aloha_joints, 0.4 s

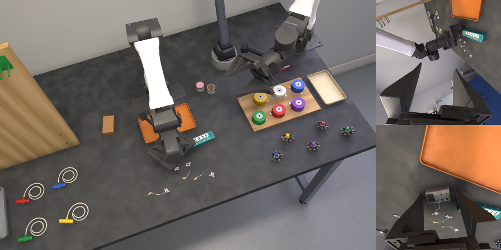R joints -9 2 127 50 90 -38, 281 -360 817, 2 0 -100, -49 87 -1, 75. L joints 51 -6 123 -9 66 51, 257 -100 1018, 23 -93 -28, 45 36 -82, 75. Camera 802 -421 1863, -48 14 -87, 38 92 -6
[0.886, -0.106, 2.145, -0.157, 1.148, 0.891, 1.00, -0.152, 0.032, 2.215, 0.874, 1.565, -0.665, 1.00]

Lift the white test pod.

[0.886, -0.106, 2.145, -0.157, 1.148, 0.891, 1.00, -0.152, 0.037, 2.217, 0.869, 1.566, -0.665, 0.53]
